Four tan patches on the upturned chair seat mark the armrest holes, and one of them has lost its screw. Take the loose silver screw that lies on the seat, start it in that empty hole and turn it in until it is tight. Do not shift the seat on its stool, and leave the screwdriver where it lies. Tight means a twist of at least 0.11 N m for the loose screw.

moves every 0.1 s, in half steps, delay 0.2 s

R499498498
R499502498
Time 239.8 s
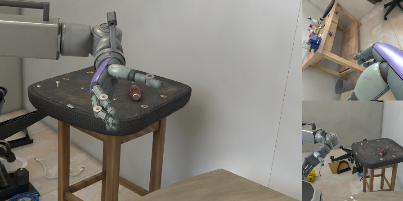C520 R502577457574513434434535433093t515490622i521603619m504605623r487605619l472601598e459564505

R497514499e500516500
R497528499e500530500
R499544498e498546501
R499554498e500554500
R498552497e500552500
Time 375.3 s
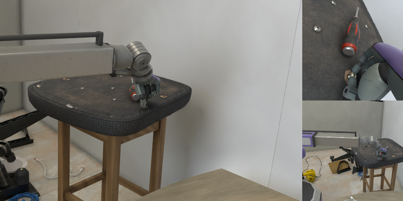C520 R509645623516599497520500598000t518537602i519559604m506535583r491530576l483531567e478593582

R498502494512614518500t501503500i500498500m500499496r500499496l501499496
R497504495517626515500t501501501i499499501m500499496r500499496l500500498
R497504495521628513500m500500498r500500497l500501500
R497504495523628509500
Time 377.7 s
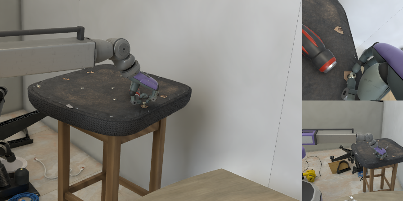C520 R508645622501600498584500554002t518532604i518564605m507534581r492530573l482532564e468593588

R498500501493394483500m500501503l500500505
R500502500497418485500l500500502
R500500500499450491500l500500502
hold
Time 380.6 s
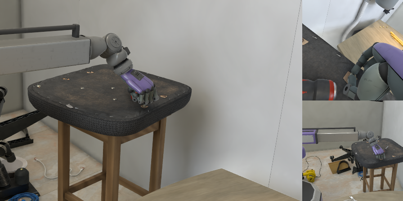C520 R508644623509598518590500456000t519538603i519557603m507533578r491530571l483531563e459595605

R497502495498496501500t499501499i500499499
R497500495498492501500t499500500i500500499r500500499l500500499
R497500495497486502500t500499500i500501500r500500499l500500499
R499498496494476502500r500500499l501500500
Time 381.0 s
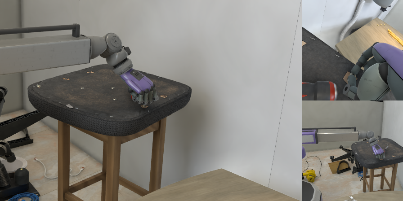C520 R508644623508598517590500457000t519538603i519557603m507533578r491530572l482531563e459594605

R499498496489450502500t500498500i500501501r500500501l500500501
R501498497487424502500t500498501i500502501
R502498499481398501500t500494502i499506502
R503498501479382497500t499496501i498507502m500501503r500501503l500500503
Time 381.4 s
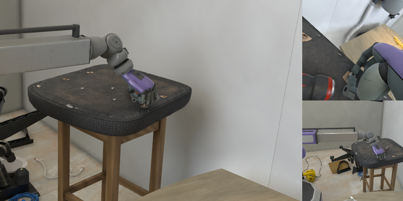C520 R508644623503599513598500479000t519536603i519558603m507533578r491530572l482531563e460594599

R503498501478374493500t499497500i498506502m500502506l500501506
R503496501479372487500i499502501m499502507r500501503
R503496501483372482500m500501503r500501503l500502505
R503498501487376480500i500498500m500501503l500501502
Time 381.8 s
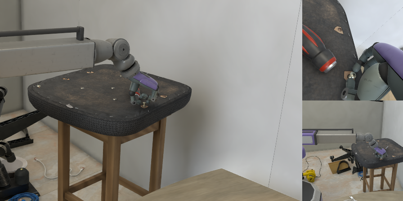C520 R508645622502600497578500563003t518532604i518565605m507535584r491531576l482531568e468593588

R501500502492392481500m500501502l500501502
R501500502497416485500
R498500501500450493500
hold
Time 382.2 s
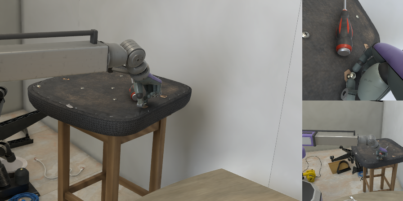C520 R509645623516599496522500597003t518532604i518564605m507536586r491531578l482532570e479593582

hold
hold
Rt500503500i501496499
R499498498500502500500t500505500i501495499
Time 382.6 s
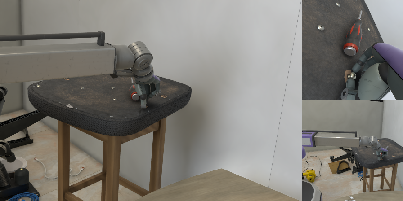C520 R509645623519598499508500600003t518532604i518563605m506536586r491531578l481532570e481594581

R499498498500504500500i501495499
R499498498500506500500i500500499
R499498498501510502500t499499499i500498499
R499496498502516503500t500502497i501494496m500499497r500499497l501500499
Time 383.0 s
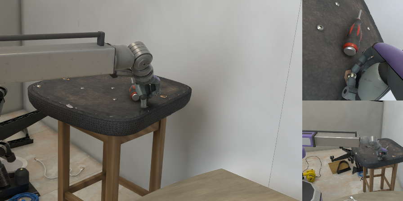C520 R509645623518598498511500599000t518535605i519561605m506536587r491531578l481532570e480594581

R499496498502528506500t501506496i502490495m500498496r500499496l502499496
R499498498501546509500t501508496i502491495m500498496r500499496
R498500497504576514500m500498496r500499496l502500496
R498502494509606518500t501504499i500497499m500498496r500499496l501499496
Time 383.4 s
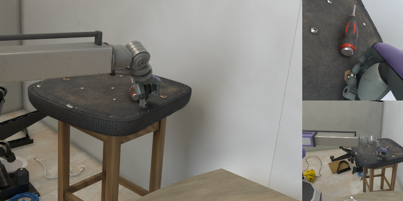C520 R509645623514599496528500596000t518537602i520556602m506534583r491531575l483531567e477593582

R497502495516620516500t501502500i499498500m500499496r500499496
R497504495519624514500r500499496l500500499
R497504495521626510500m500501498r500500497
R497504495523626506500
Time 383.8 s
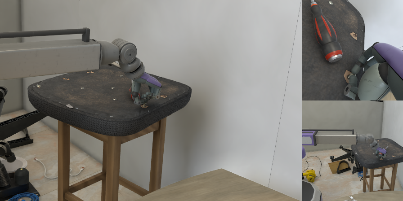C520 R508644623500600500586500551000t517539602i519557603m507533579r492529571l483531562e467593589

R495506496523628499500
R495506496521620496500m500500501r500501500l501500502
R495504496514580496500
R497504495506536498500
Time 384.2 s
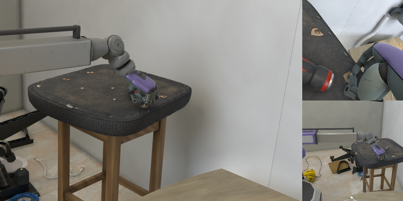C520 R508645623505599516595500470000t518538603i519557603m507534578r492530571l483531562e460594602

hold
R498504497500502500500
hold
hold
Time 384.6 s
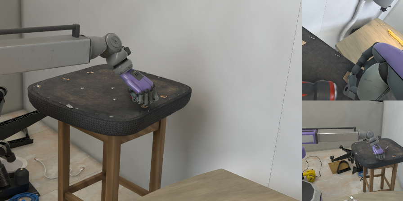C520 R508644623509598517590500455000t518538603i519557603m507533578r492530572l483531563e459595605

R498502497498496501500t499501499m500501501r500499500l500501502
R498500497498492501500t499498501i500501500m500501503r500500502l500500502
R498498497498486501500t499495501i499505502m500502507r500500505l499501506
R499498496497476502500t499494502i499506502m500502507l499501506
